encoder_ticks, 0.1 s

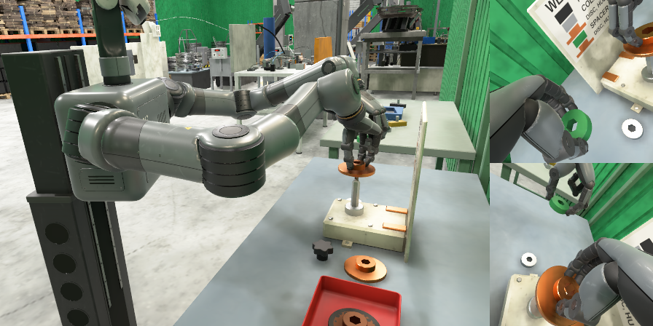R joints 78 45 -63 100 69 -64 33, 624 30 193, 0 1 -100, 76 65 1, 33, tips 17 19 123, 26 69 125, 6 68 125, -14 42 56. L joints 57 52 -30 84 77 -77 -8, 692 228 202, -1 0 -100, -76 65 1, 42, tips 17 -16 124, 26 -75 125, 6 -75 124, -14 -43 56. Torso joints 582. Base. Camera 416 -822 501, -8 94 -34, 100 7 -4
2930,2560,1328,3188,2836,1325,2421,33,17,19,123,26,69,125,6,68,125,-14,42,56,2698,2645,1711,3005,2921,1167,1962,42,17,-16,124,26,-75,125,6,-75,124,-14,-43,56,582,0,0,2048

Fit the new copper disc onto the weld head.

2930,2562,1332,3188,2844,1329,2399,18,21,57,110,24,50,118,6,49,117,-13,42,56,2698,2645,1711,3008,2921,1166,1963,28,22,-55,111,25,-56,120,6,-54,116,-13,-43,56,582,0,0,2048
